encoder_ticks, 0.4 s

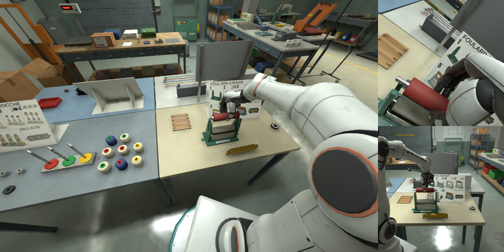R joints -8 2 111 14 40 -49, 606 150 1034, 0 1 -100, 86 51 0, 36, tips 22 38 176, 34 96 177, 10 96 177, -14 60 80, -31 59 73. Torso joints 477. Base. Camera 17 182 1542, 63 21 -74, 32 -95 0
1957,2071,3310,2209,2505,1490,36,22,38,176,34,96,177,10,96,177,-14,60,80,-31,59,73,477,0,0,2048

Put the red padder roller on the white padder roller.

1957,2072,3317,2210,2498,1484,22,25,69,167,32,81,173,9,80,171,-14,61,79,-30,59,73,478,0,0,2048
